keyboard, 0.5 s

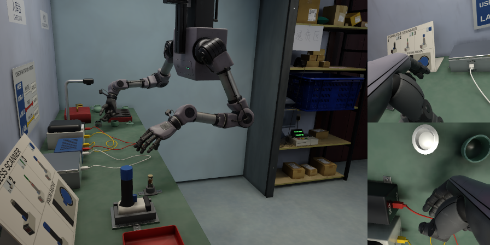R -496 464 1731, -27 31 -91, 12 95 29, 20, tips 15 29 125, 22 65 125, 5 64 126, -11 40 66, -27 38 59. L -137 429 1129, -47 88 0, 57 30 76, 96, tips 15 12 123, 26 -105 124, 5 -106 125, -16 -106 122, -40 -102 103. Base. Camera 569, 1 27 96, 100 -3 0

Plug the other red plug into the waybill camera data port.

R> d45 r15 w13 z37 thumb 0 -16 0 index 1 16 0 middle 0 16 0
